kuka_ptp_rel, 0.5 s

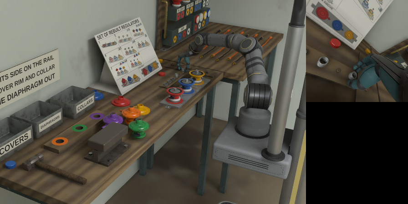R joints 72 58 56 64 -45 42 -1, 537 -380 27, 0 0 -100, 93 -37 0, 32, tips 13 17 105, 20 61 106, 6 62 106. Torso joints 406. Base. Camera -240 1667 850, 38 -82 -42, -90 -44 4

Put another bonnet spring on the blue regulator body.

GRIP(10.9)
SET_thumb({thumb_x 0.0, thumb_y 6.0, thumb_z 0.0})
SET_index({index_x 0.0, index_y -9.3, index_z 0.1})
SET_middle({middle_x 0.0, middle_y -9.3, middle_z 0.1})
